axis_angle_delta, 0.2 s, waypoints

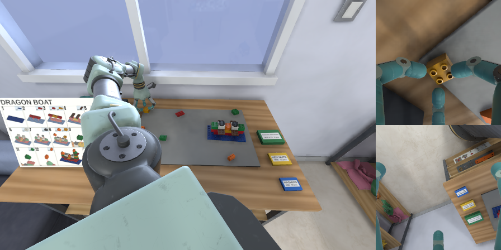R 426 -153 382, 0 0 -100, 0 100 0, 142, tips 0 -82 147, 71 41 147, -71 41 147. L 202 799 30, -1 0 -100, 74 -67 0, 36, tips 0 26 133, 22 -13 132, -22 -13 132. Base. Head 59 46. Camera 66 72 611, 35 60 -72, 86 -51 0

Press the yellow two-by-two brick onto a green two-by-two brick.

right position: 0.0 0.0 0.0; rotation: 0.61 -0.79 0.04 0.1; index: 0.0 0.0 0.0
left position: 0.0 0.0 -0.1; rotation: 0.76 -0.54 0.35 0.1; gripper: 3.5; thumb: 0.0 -0.1 0.0; index: -0.1 0.1 0.0; middle: 0.0 0.0 0.0
base: 0.0 0.0 0.0
